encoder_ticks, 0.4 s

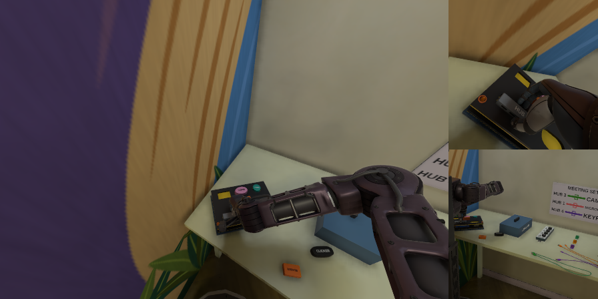R joints 88 16 -120 121 30 -65 100, 402 59 849, 0 0 -100, 89 46 0, 26, tips 13 20 104, 20 59 105, 5 59 105, -8 35 50, -18 34 45. Torso joints 663. Base. Camera 132 22 1393, 73 21 -65, 28 -96 0
3044,2232,678,3420,2390,1303,3182,26,13,20,104,20,59,105,5,59,105,-8,35,50,-18,34,45,663,0,0,2048

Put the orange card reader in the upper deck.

3094,2303,660,3493,2387,1366,3115,54,12,3,104,20,75,105,5,75,105,-8,33,56,-17,33,49,663,0,0,2048
